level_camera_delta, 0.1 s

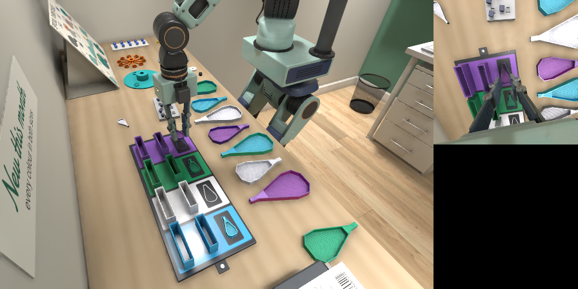R -94 476 561, 0 100 1, 85 0 53, 24. Base. Camera 543, 2 68 73, 100 -3 0

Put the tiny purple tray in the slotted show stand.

R503516497499509500496 B500500500
